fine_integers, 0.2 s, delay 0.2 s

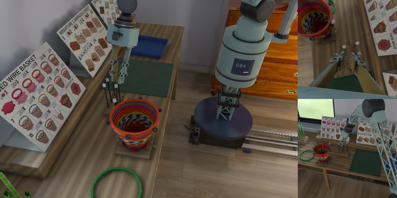R 653 -671 204, 33 -10 -94, -29 -96 0, 27. Base. Camera 1506 -341 859, -74 -15 -66, -20 98 0
65284,-67087,20406,30111,-4498,5302,2670,0,0,0

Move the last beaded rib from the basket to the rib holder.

64623,-66818,22510,30097,-4489,5320,2669,-4,1,-1
